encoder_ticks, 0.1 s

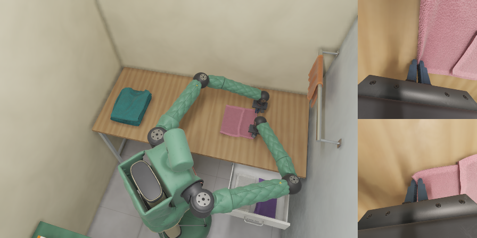R joints 82 22 -96 94 85 -78 28, 762 57 835, -6 6 -100, -68 72 9, 5. L joints 94 30 -115 74 99 -73 85, 930 215 835, -6 6 -100, -68 73 8, 6. Torso joints 665. Base. Camera -106 -579 2698, 21 50 -84, 85 -52 -10
2977,2303,950,3113,3019,1157,2369,5,3113,2388,739,2888,3177,1217,3014,6,665,0,0,2048

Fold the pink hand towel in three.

2985,2303,955,3122,3022,1147,2377,7,3122,2397,743,2901,3176,1211,3018,7,665,0,0,2048
